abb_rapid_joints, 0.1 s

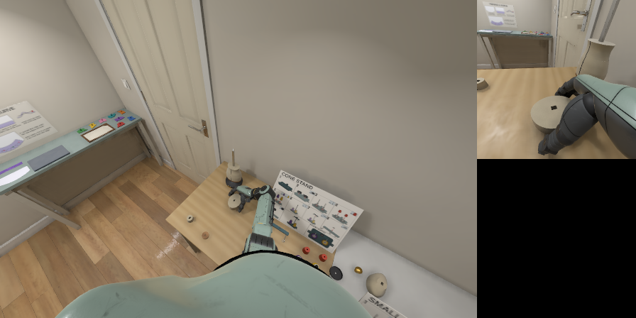R joints -13 22 51 49 -67 -49, 532 290 38, -40 29 -87, 58 81 0, 105, tips 19 -6 149, 31 118 150, 8 118 150, -14 48 80. Torso joints 772. Base. Head 28 48. Camera 100 37 991, 59 32 -74, 47 -88 0
MoveAbsJ [-13.2,21.6,51.5,48.7,-67.2,-48.7], vmax, fine, tool0;
g_MoveTo 104.9;
Set_thumb [19.2,-6.0,148.7];
Set_index [30.7,118.0,150.2];
Set_middle [8.4,118.1,150.3];
Set_ring [-13.5,48.2,79.9];
Set_torso [772.5];
Set_base [0.0,0.0,0.0];
Set_head [28.2,47.8];

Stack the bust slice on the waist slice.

MoveAbsJ [-13.2,21.5,51.5,48.6,-67.1,-48.6], vmax, fine, tool0;
g_MoveTo 98.6;
Set_thumb [19.2,-1.0,148.7];
Set_index [30.7,114.0,150.2];
Set_middle [8.4,114.1,150.3];
Set_ring [-13.5,48.2,80.1];
Set_base [0.1,0.0,0.0];
